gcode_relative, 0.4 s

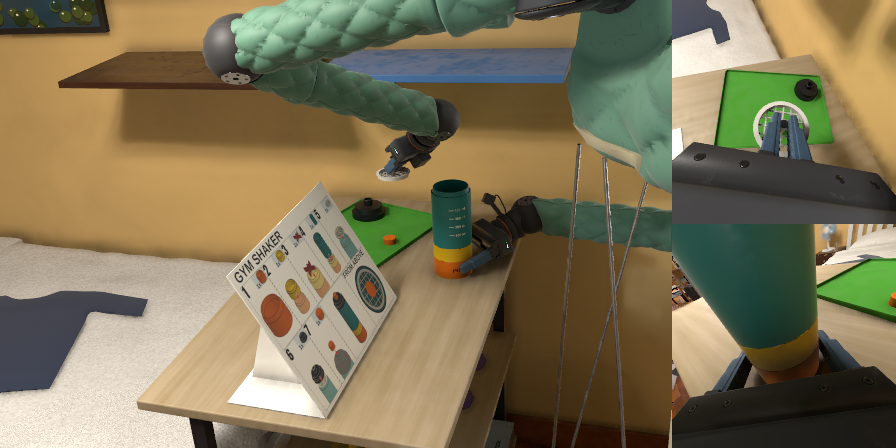R 550 103 27, 9 95 -29, 100 -10 -1, 85. L 708 155 217, 73 14 -67, 19 -98 0, 11. Base. Camera -829 1044 889, 82 -39 -41, -46 -88 -9

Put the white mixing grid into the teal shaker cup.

T1 G91 G1 X0.0 Y0.0 Z0.0 A0.0 B0.0 C0.0 S74.8
T2 G91 G1 X-97.1 Y-25.3 Z37.2 A0.1 B0.1 C-4.6 S0.0
